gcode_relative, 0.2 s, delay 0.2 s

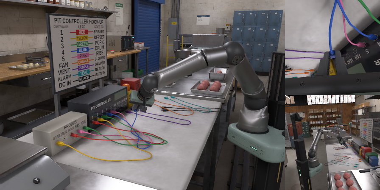R 634 -193 81, 5 -69 -72, 95 -18 24, 12. Camera 1083 930 478, -38 -89 -26, -92 39 1

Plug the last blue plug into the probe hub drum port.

G91 G1 X36.3 Y22.1 Z-0.3 A0.2 B-4.4 C6.6 S0.0
